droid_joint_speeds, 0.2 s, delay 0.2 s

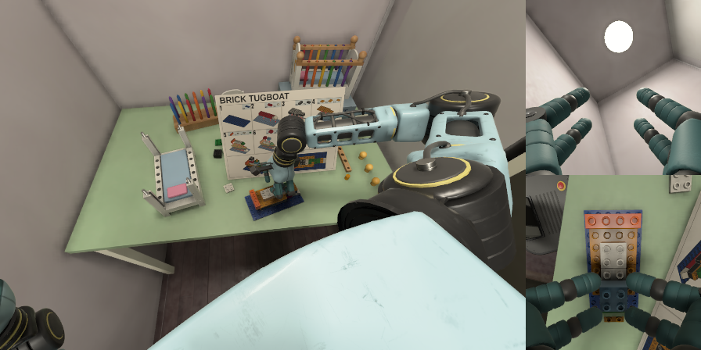R joints 42 76 -69 128 69 -70 64, 347 -249 102, 3 14 -99, 98 -22 0, 20, tips 19 -18 109, 19 18 109, -19 18 109, -19 -18 109. L joints -28 5 7 137 -9 64 98, 294 214 490, 14 -27 95, -2 -96 -27, 46, tips 19 31 131, 19 -32 131, -19 -31 131, -19 31 131. Torso joints 732. Base. Head -34 57. Camera 108 -40 660, 44 -31 -84, -57 -82 0

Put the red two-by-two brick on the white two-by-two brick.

[0.27, -0.13, 0.17, 0.17, 0.12, -0.66, 0.22, 0.80, 0.000, 0.000, 0.000, 0.000, 0.000, 0.000, 0.000, 0.000, 0.000, 0.000, 0.000, 0.000, 0.00, 0.00, 0.00, 0.00, 0.00, 0.00, 0.00, 0.58, 0.000, 0.000, 0.000, 0.000, 0.000, 0.000, 0.000, 0.000, 0.000, 0.000, 0.000, 0.000, 0.000, 0.000, 0.000, 0.00, 0.00, 0.00]
